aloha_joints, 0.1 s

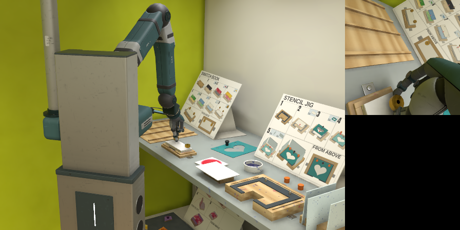R joints 13 47 126 -31 0, 518 -87 42, 0 0 -100, 97 -22 0, 6, tips 6 31 124, 23 59 125, 6 45 70. Torso joints 696. Base. Camera -1297 -591 683, 92 27 -27, 28 -96 0
[0.220, 0.828, 2.203, -0.538, 0.006, 0.06, 0.006, 0.031, 0.124, 0.023, 0.059, 0.125, 0.006, 0.045, 0.070, 0.696, 0.000, 0.000, 0.000]

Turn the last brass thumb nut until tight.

[0.220, 0.827, 2.204, -0.538, 0.007, 0.00, 0.017, 0.041, 0.121, 0.019, 0.050, 0.121, 0.006, 0.044, 0.070, 0.696, 0.000, 0.000, 0.000]
